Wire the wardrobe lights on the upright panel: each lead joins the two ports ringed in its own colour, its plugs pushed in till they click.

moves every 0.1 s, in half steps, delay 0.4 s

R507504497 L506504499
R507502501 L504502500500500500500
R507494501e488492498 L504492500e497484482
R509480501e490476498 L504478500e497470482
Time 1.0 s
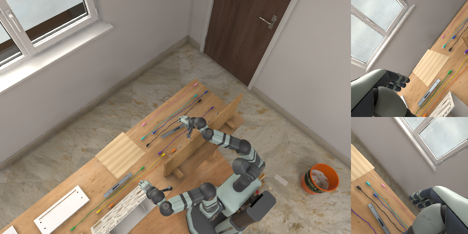C561 R529856429501600500434500575080t513490603i518589604m503590605r489590602e611836385 L477865335500600500566500425081t513510603i518411604m503411605r489410602e555828322

R509464501e490466498 L506464499e496458480
R508456499e483468496 L506454499e493456475
R506452499e481468497 L504450500e493454473
R506460499e484466498 L504458500e494454476
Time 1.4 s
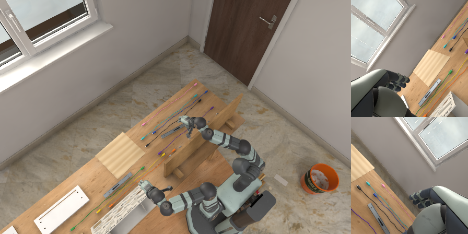C561 R529853429501600500434501575080t513490603i518589604m503590605r489590602e610834385 L477862335500600500566500425081t513510603i518411604m503411605r489410602e555826322

R506464499e487464499 L504464500e496456480
R507466501e489464500 L505464502e494456481
R509464501e487466501 L505462502e494456481
R509464501e487466499 L506462499e494456481
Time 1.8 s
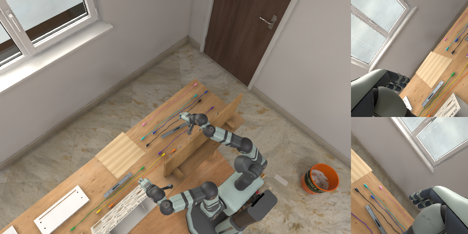C561 R529843429501600500434501575080t513490603i518589604m503590605r489590602e610825385 L477851335500600500566500425081t513510603i518411604m503411605r489410602e555817321

R508464499e487466501 L506464499e494456481
R508466499e489464500 L504466500e494456481
R506464499e488464498 L504464500e494456481
R507462501e487464499 L504462500e493456479
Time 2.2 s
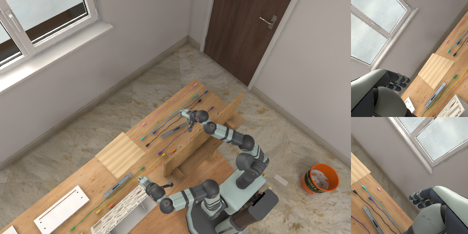C561 R529834429501600500434501575080t513490603i518589604m503590605r489590602e610816385 L477842335500600500566500425081t513510603i518411604m503411605r489410602e555808321

R509466501e487466501 L504464500e494456481
R509472501e490464502 L506468499e496456485
R507480501e494464501 L506478499e498460490
R507492501e493480499 Le497476488
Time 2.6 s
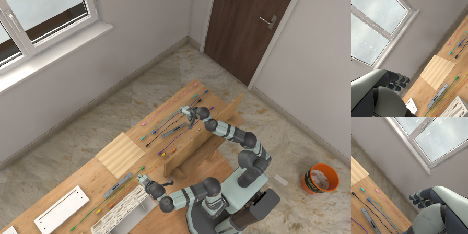C561 R529825429501600500434501575080t513490603i518589604m503590605r489590602e610807385 L477834335500600500566500425081t513510603i518411604m503411605r489410602e555799321

Re490498498 L505502502
hold
hold
hold
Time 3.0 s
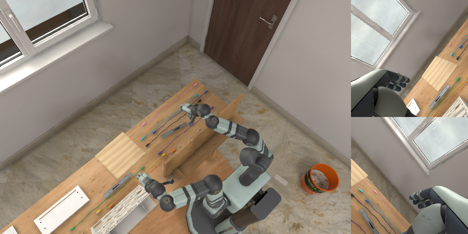C561 R529819429501600500434501575080t513490603i518589604m503590605r489590602e611799385 L477828335500600500566500425081t513510603i518411604m503411605r489410602e555791323

hold
Lm500503500
Li498500500m500520498r500513501
Li496500500m501543483r500537494
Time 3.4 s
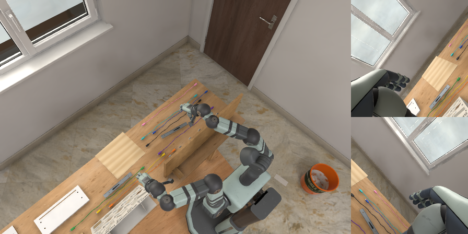C561 R529820429501600500434501575080t513490603i518589604m503590605r489590602e611799385 L477828335500600500566500425081t513510603i518411604m503411605r489410602e555791323

Li495500500m502548463r502553471
Lm501532462r502542456
Lm501513475r502522463
Lr501505481
Lm500501495r500501494
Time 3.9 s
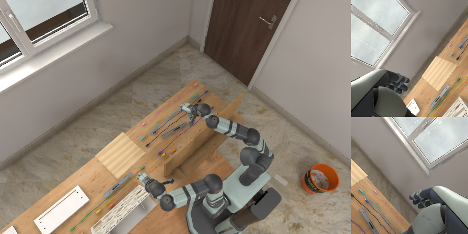C561 R529819429501600500434501575080t513490603i518589604m503590605r489590602e611799385 L477828335500600500566500425072t513510603i515411604m504441598r489434601e555791323

Lr500500496
L505504502r500499496
L501508506500502500500
L497510514500504500500
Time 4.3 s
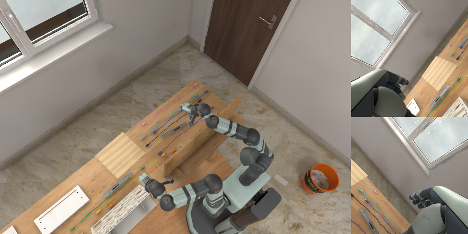C561 R529819429501600500434501575080t513490603i518589604m503590605r489590602e611799385 L477828335500600500566500425060t513511603i513413604m505464566r491467560e555791323

L493514525502506499500e487500480
L491518534502506499500e485500480
L488522542502508499500e481502482
L487526551504510498500e478502483
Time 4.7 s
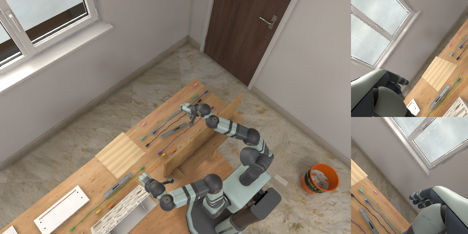C561 R529819429501600500434501575080t513490603i518589604m503590605r489590602e611799385 L477828336500600500565500424060t513511603i513413604m505464562r491466556e554792323

L487528560504512500500e474504485
L487530571506514499500e473504488
L488534579506516499500e468506487
L491536586508516499500e467508490
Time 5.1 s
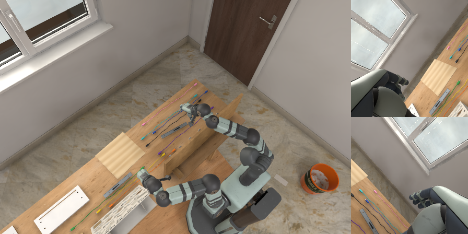C561 R529819429501600500434501575080t513490603i518589604m503590605r489590602e611800385 L474832343501600501561500421060t513511603i513413604m505464562r492466555e551792323

L496534593508516499500e466510493
L503532599510516498500e466510493
L510532605513516499500e466512493
L518530608514516498500e465514493
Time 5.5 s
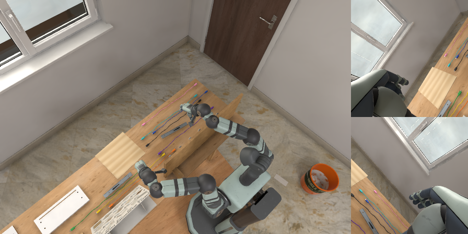C561 R529819429501600500434501575080t513490603i518589604m503590605r489590602e611799385 L470838359502600505553504415060t513511603i513413604m505464562r492466555e545794323

L524528607515514496500e462514492
L530524607517512493500e462516492
L539520601517510488500e462518492
L545516596518506486500e462520492
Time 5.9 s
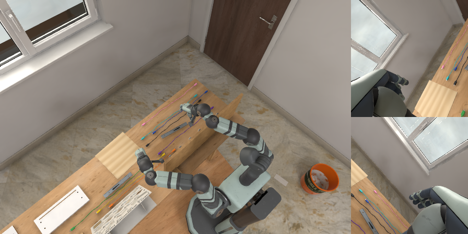C561 R529819429501600500434501575080t513490603i518589604m503590605r489590602e611800385 L470844380505599513543510410060t513511603i513413604m505464562r492466555e539796324

L548512586516502482500e461520491
L549510575515500478500e460524487
L548506560512500477500e456526484
L542504543509498476500e456528478
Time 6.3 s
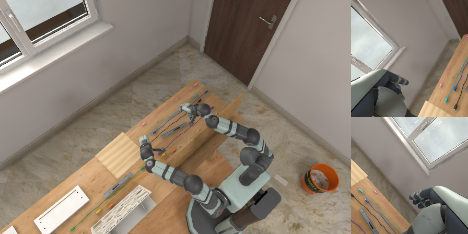C561 R529819429501600500434501575080t513490603i518589604m503590605r489590602e611799385 L476848402513596524537517409060t513511603i513413604m505464562r492466555e531800323

L536502524507496475500e454532474
L529500507504496474500e457534471
L523496492502498475500e458538468
L517492478501500476500e461538465
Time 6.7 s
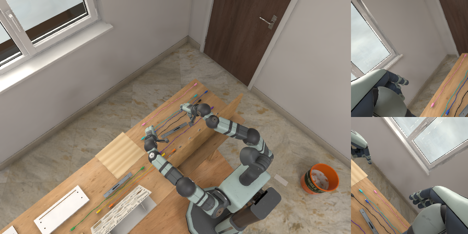C561 R529819429501600500434501575080t513490603i518589604m503590605r489590602e611799385 L485849417527590533540520411060t513511603i513413604m505464562r492466555e521806320

L514490466499500478500e465540463
L512488456500500480500e471538462
L508486449500500480500e476536465
L508482442498500481500e481532467
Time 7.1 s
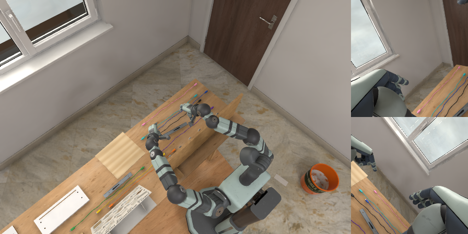C561 R529819429501600500434501575080t513490603i518589604m503590605r489590602e611799385 L490848418543583536546515412060t513511603i513413604m505464562r492466555e511815312

L507480440499500483500e485528470
L504482439500500485500e490524472
L504486437501502487500e493522475
L504488437502502488500e496520476
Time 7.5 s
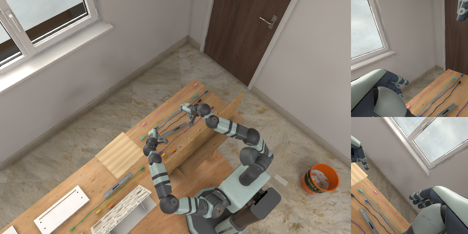C561 R529819429501600500434501575080t513490603i518589604m503590605r489590602e611799385 L492845408555575537548508413060t513511603i513413604m505464562r492466555e504825302

L503488442502502488500e499512478
L503490446501500491500e502506484
L504492453501500493500e502502490
L507494460501500493500e503500492
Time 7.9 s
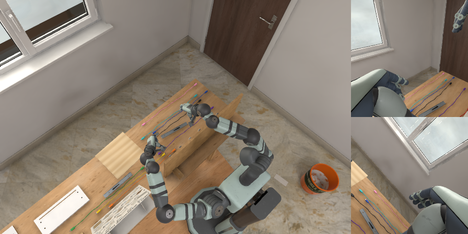C561 R529819429501600500434501575080t513490603i518589604m503590605r489590602e611799385 L492841395563568537548503413060t513511603i513413604m505464562r492466555e502834294

L506496467e503494497
L505498476501500497500e503488503
L504502485e503486507
hold
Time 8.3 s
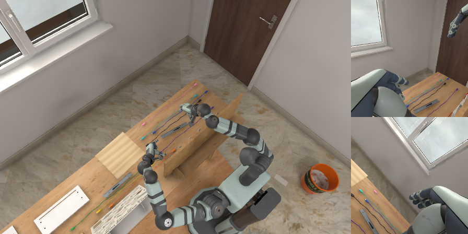C561 R529819429501600500434501575080t513490603i518589604m503590605r489590602e611799385 L492838384567563538549501413060t513511603i513413604m505464562r492466555e501839288

hold
hold
hold
hold
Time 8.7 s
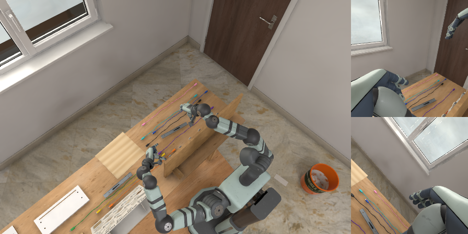C561 R529819429501600500434501575080t513490603i518589604m503590605r489590602e611800385 L492837379569562539549500413060t513511603i513413604m505464562r492466555e501840286

L508504499
L511504500
L509504501
hold
hold
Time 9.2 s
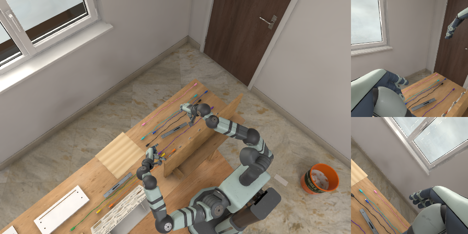C561 R529819429501600500434501575080t513490603i518589604m503590605r489590602e611800385 L492837379569562538549500413060t513511603i513413604m505464562r492466555e501840286

hold
Ri499500500m500492500r500497501
Ri497500500m500471494r500480499
Ri496500500m501453476r501451484
Ri496500500m502457463r502448462
Rm502475466r502465457
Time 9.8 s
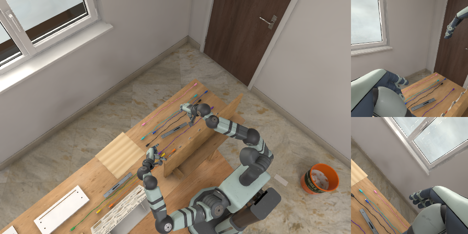C561 R529819429501600500434501575080t513490603i518589604m503588605r489590602e611800385 L493838379569562539549500413060t513511603i513413604m505464562r492466555e501841286

hold
Rm500498493r501499486
Rm500499495r500500494
hold
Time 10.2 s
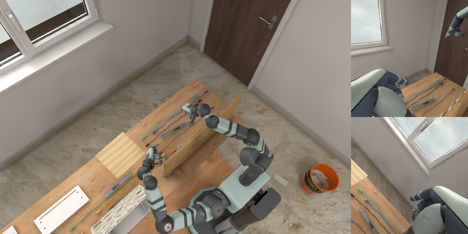C561 R529819429501600500434501575061t513490603i513588604m505539572r491534571e611800385 L493837379569562539549500413060t513511603i513413604m505464562r492466555e501841286

R512512502499498498500
R520526500495492493500
R530544498492484486500
R539560494486476478500e503500523
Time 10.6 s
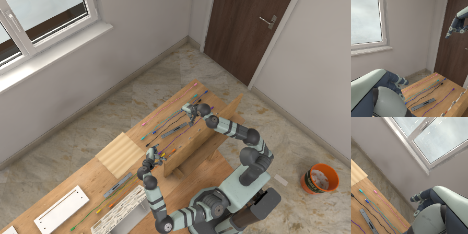C561 R529819429501600500434501575060t513489603i513588604m505536563r492533556e611800385 L493837379569562539549500413060t513511603i513413604m505464562r492466555e501841286

R549572488484468472500e506500528
R558582477480458469500e514496533
R567584465480446467500e526494535
R580584453477436466500e530494535
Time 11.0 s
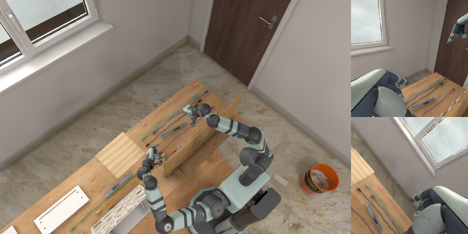C561 R534826428511599495427511568060t513489603i513588604m505536562r491533556e614798388 L493837379569562539549500413060t513511603i513413604m505464562r492466555e501841286

R591578444478428468500e537494534
R599568436479420472500e541496535
R607558435481414476500e545496535
R610550437482412479500e550498531
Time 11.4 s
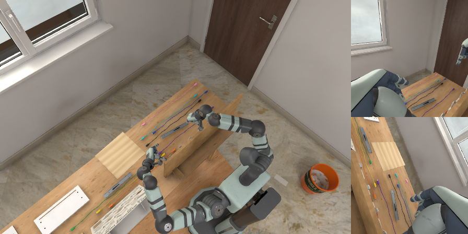C561 R548842420536593490413537533060t513489603i513588604m505536562r491533556e621797399 L492838380569562539549500413060t513511603i513413604m505464562r492466555e501841286

R612542446485412485500e552500525
R609536455486414488500e553502521
R602530465490418491500e551502517
R594526475494424496500e549502512
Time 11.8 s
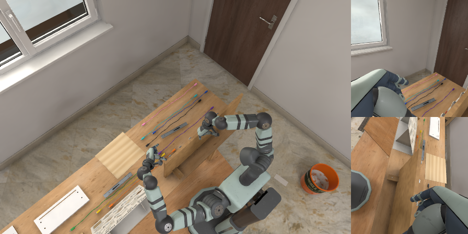C561 R569854408553584507419553474060t513489603i513588604m505536562r491533556e633797410 L493837379569562539549500413060t513511603i513413604m505464562r492466555e501841286

R582524484495434498500e544502507
R568522491497446499500e538500503
R552518495500458500500e532496497
R538514497500470500500e522494491
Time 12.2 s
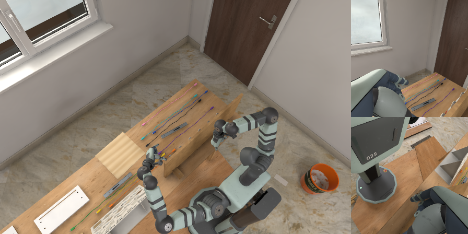C561 R590859401546583531451553430060t513489603i513588604m505536562r491533556e643800419 L493837379569562539549500413060t513511603i513413604m505464562r492466555e501841286

R523510499500482500500e515492485
hold
hold
R504506498
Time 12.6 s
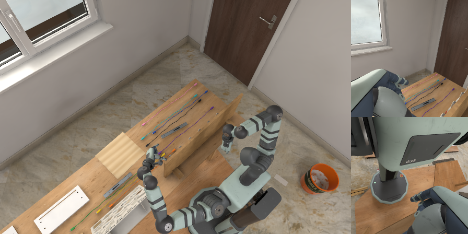C561 R600862400534584543476552418060t513489603i513588604m505536562r491533556e650803423 L493837379569562539549500413060t513511603i513413604m505464562r492466555e501841286

hold
hold
B502494502
B506484506
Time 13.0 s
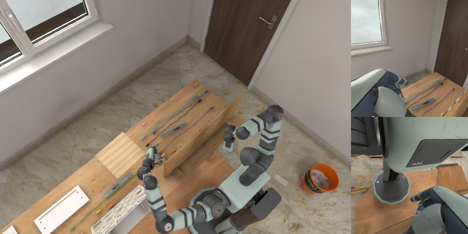C561 R601862401532584544479552417060t513489603i513588604m505536562r491533556e650803423 L492838379569562539549500413060t513511603i513413604m505464562r492466555e501841286

B511472511
B516462515
B520452518
B522445521
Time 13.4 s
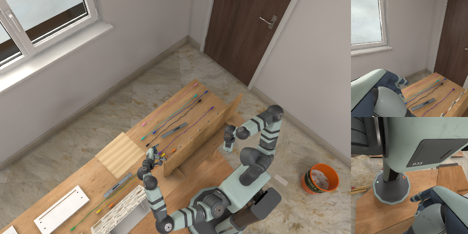C561 R601862402532583545480552417060t513489603i513588604m505536562r491533556e651803426 L493838380569561539549501413060t513511603i513413604m505464562r492466555e503841287

B524441523
B526438525
B526438524
B524441523
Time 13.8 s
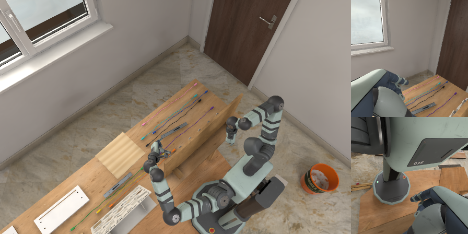C561 R608863421530584546483552416060t513489603i513588604m505536562r491533556e656804446 L501837393566562542554500416060t513511603i513413604m505464562r492466555e514840300

B522445522
B520451520
B517459516
B512469512
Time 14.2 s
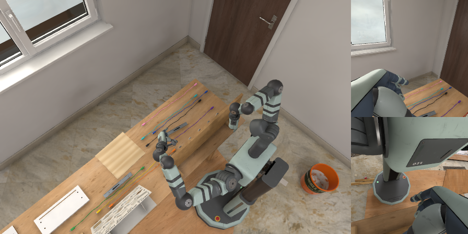C561 R614863445526584548490552415060t513489603i513588604m505536562r491533556e660803473 L509838410563562547559500420060t513511603i513413604m505464562r492466555e529841318

B507480507
B503491503
hold
hold
